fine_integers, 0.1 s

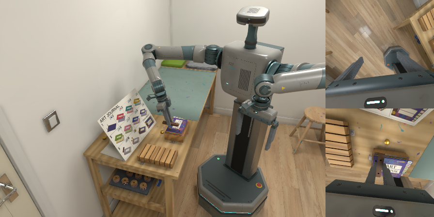R 446 -261 122, -12 22 -97, -87 -50 0, 21. L 472 310 349, 0 0 -100, 0 -100 0, 128. Base. Camera 1237 647 1013, -53 -65 -55, -76 65 -4
44603,-26055,12156,-25906,15002,3303,2100,47241,31031,34929,31411,7,-27,12800,0,0,0

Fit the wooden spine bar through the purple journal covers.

44579,-22965,11987,-25819,15078,3440,1111,47298,31133,34909,31395,8,-38,12800,-13,-2,1
